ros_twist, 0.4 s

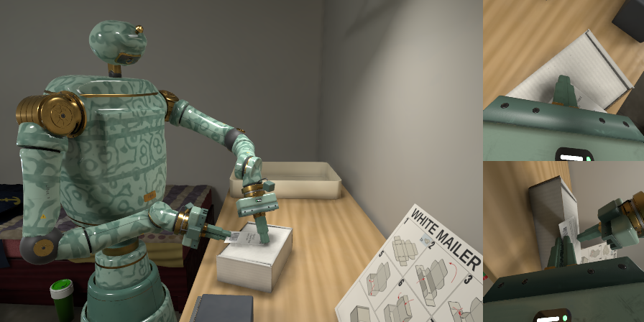R 425 -10 76, 89 35 -29, 28 10 96, 3. L 546 -16 90, 35 -34 -87, -77 -63 -7, 0. Base. Camera 786 -781 502, -36 90 -23, 93 37 -1

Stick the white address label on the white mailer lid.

right_twist: {linear: {x: 0.000, y: 0.000, z: 0.000}, angular: {x: 0.00, y: 0.00, z: 0.00}}
right_gripper: {position: 0.000}
left_twist: {linear: {x: -0.108, y: -0.008, z: -0.004}, angular: {x: 0.01, y: 0.33, z: -0.06}}
left_gripper: {position: 0.000}
cmd_vel: {linear: {x: 0.000, y: 0.000}, angular: {z: 0.000}}
